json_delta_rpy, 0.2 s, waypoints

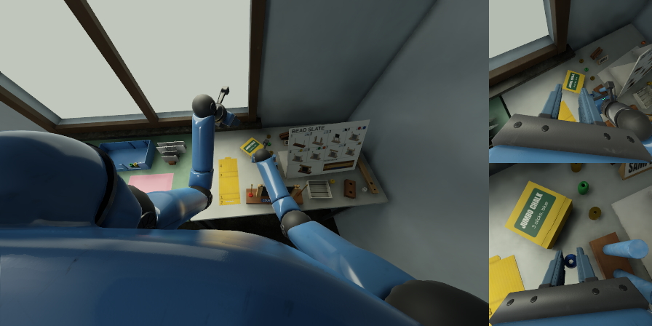R 592 73 50, 45 8 -89, 18 -98 0, 25. L 591 220 328, 58 -20 -79, -33 -94 0, 33. Base. Camera 94 19 868, 48 14 -87, 29 -96 0

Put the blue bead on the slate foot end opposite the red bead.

{"right": {"position": {"x": -0.8, "y": -0.3, "z": 7.9}, "rotation": {"roll": -0.1, "pitch": 0.1, "yaw": 0.0}, "grip": 0.21}, "base": {"forward": -0.2, "left": 0.1, "turn_left": 0.0}}
